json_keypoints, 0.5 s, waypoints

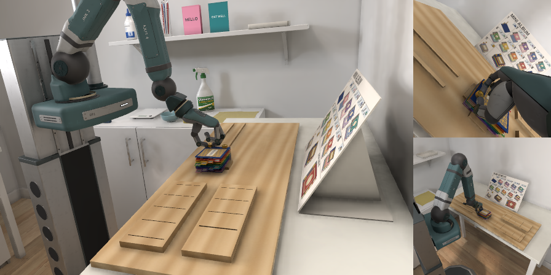R 452 163 57, 5 1 -100, 93 36 6, 4, tips 16 33 107, 20 60 109, 7 45 69. Base. Camera 992 -649 414, -53 79 -31, 84 54 -9
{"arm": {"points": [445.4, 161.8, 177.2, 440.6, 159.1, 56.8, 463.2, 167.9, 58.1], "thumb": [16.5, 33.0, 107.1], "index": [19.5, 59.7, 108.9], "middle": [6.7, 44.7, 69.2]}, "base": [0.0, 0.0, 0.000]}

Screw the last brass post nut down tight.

{"arm": {"points": [445.4, 162.4, 176.3, 438.3, 158.6, 55.7, 465.8, 169.2, 57.4], "thumb": [16.5, 29.8, 106.3], "index": [18.9, 64.5, 108.0], "middle": [6.7, 44.7, 68.5]}}
